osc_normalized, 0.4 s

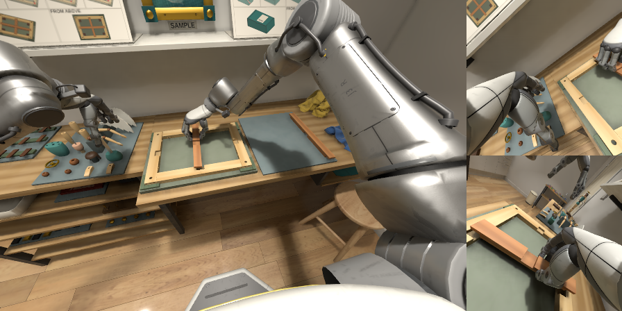R 690 21 63, 4 14 -99, 1 99 14, 24, tips 15 30 134, 26 70 135, 7 70 135, -11 70 131. L 614 279 200, 0 0 -100, -100 0 0, 104, tips 9 10 133, 25 -112 135, 6 -113 135, -11 -113 131. Base. Head -13 46. Camera 135 -17 500, 67 -16 -72, -23 -97 0

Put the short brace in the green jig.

[-0.003, -0.010, -0.001, 0.000, 0.000, 0.000, 0.83, 0.009, 0.004, 0.000, 0.000, 0.000, 0.000, 0.000, 0.000, 0.000, 0.000, 0.000, 0.000, 0.000, 0.000, 0.000, 0.000, 0.000, 0.000, -1.00, 0.000, 0.000, 0.000, 0.000, 0.000, 0.000, 0.000, 0.000, 0.000, 0.000, 0.000, 0.000, 0.000, 0.000, 0.000, 0.000, 0.000]
